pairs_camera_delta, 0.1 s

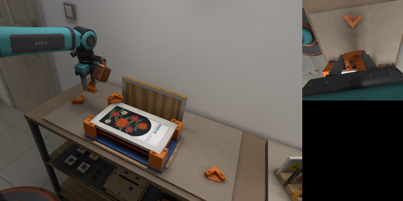R -294 -74 909, -8 81 58, 36 -52 77, 53. Camera 645, 8 -82 -57

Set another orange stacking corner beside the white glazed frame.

position x=+10 y=+32 z=-66 rotation rx=-0.7 ry=+1.7 rz=+1.4 grip=-10
